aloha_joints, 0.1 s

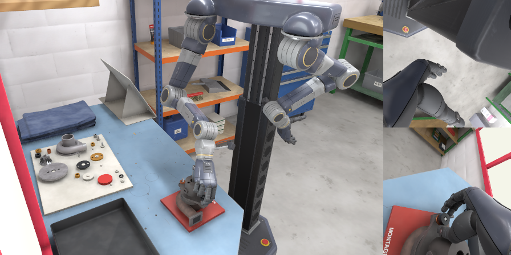R joints 7 24 -75 80 4 -52 14, 403 109 101, 16 -11 -98, 58 82 0, 27, tips 15 25 125, 24 67 125, 6 67 125, -10 40 63, -22 40 57. L joints -17 -63 -17 120 0 -103 0, -147 185 191, -91 39 -14, -2 29 96, 96, tips 15 12 123, 21 -106 124, 4 -106 125, -13 -107 122, -28 -104 102. Torso joints 716. Base. Camera 1070 609 869, -66 -56 -50, -66 75 3
[-0.300, -1.093, -0.299, 2.091, -0.007, -1.798, 0.005, 1.00, 0.015, 0.012, 0.123, 0.021, -0.106, 0.124, 0.004, -0.106, 0.125, -0.013, -0.107, 0.122, -0.028, -0.104, 0.102, 0.130, 0.421, -1.310, 1.391, 0.069, -0.913, 0.236, 0.28, 0.015, 0.025, 0.125, 0.024, 0.067, 0.125, 0.006, 0.067, 0.125, -0.010, 0.040, 0.063, -0.022, 0.040, 0.057, 0.716, 0.000, 0.000, 0.000]

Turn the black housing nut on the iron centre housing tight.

[-0.300, -1.092, -0.300, 2.090, -0.008, -1.798, 0.005, 1.00, 0.015, 0.012, 0.123, 0.021, -0.106, 0.124, 0.004, -0.106, 0.125, -0.013, -0.107, 0.122, -0.028, -0.104, 0.102, 0.128, 0.421, -1.308, 1.390, 0.069, -0.914, 0.239, 0.23, 0.015, 0.030, 0.125, 0.024, 0.063, 0.125, 0.006, 0.063, 0.126, -0.010, 0.040, 0.066, -0.021, 0.039, 0.060, 0.716, 0.000, 0.000, 0.000]
